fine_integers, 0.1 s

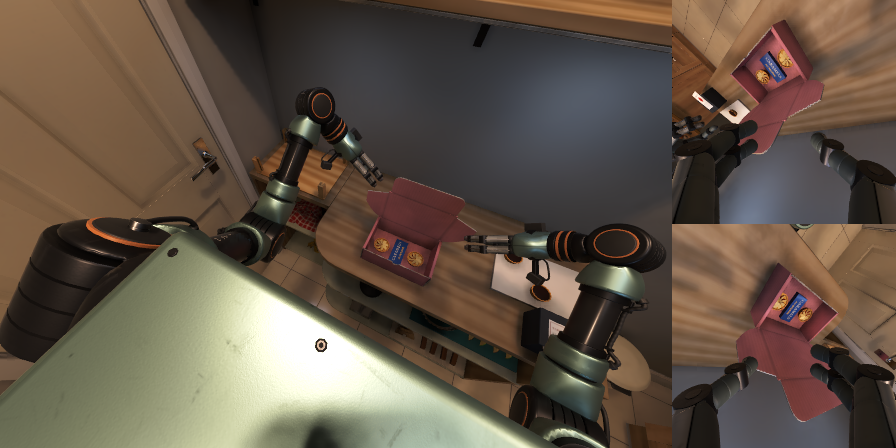R 526 -167 251, 21 58 -79, -63 70 34, 57, tips 0 -38 146, 12 37 146, -12 37 146. L 563 168 302, 22 -57 -79, 63 70 -33, 58, tips 0 38 146, 12 -37 147, -12 -37 147. Base. Camera 113 33 765, 47 25 -85, 48 -88 0
52564,-16686,25069,-8253,25100,7094,5723,0,-3762,14569,1151,3678,14626,-1152,3664,14629,56291,16788,30223,8187,25143,-7003,5780,0,3822,14572,1151,-3667,14675,-1152,-3668,14675,0,0,0

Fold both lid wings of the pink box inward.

53629,-16820,24960,-8189,25372,7323,5784,0,-3824,14569,1152,3712,14630,-1151,3698,14633,56847,16752,29465,8122,25430,-7241,5797,0,3804,14600,1152,-3704,14679,-1151,-3704,14679,0,0,0
